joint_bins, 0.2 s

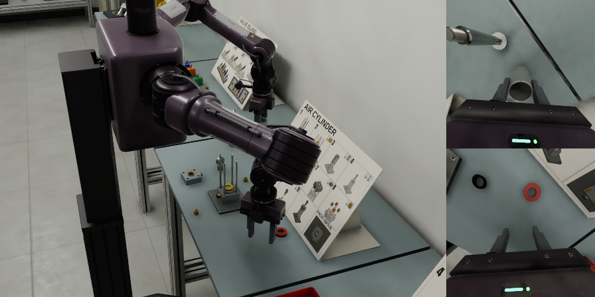R joints 86 61 -124 128 -61 -24 106, 293 -232 40, 0 -1 -100, 71 -70 0, 50. L joints 99 46 -127 89 -60 6 88, 506 292 75, 0 0 -100, 72 70 0, 45. Torso joints 826. Base. Camera -151 -1211 966, 28 81 -52, 95 -32 0

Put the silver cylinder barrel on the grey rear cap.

128 128 128 128 128 128 128 116 141 133 133 148 115 128 126 81 128 128 128 128
